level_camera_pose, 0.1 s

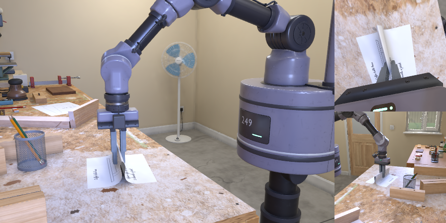R -137 337 873, 0 100 0, 97 0 25, 10. Camera 368, 0 22 98, 100 0 0
R466584468500600500597500525010

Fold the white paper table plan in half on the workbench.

R466584468500600500597500525014
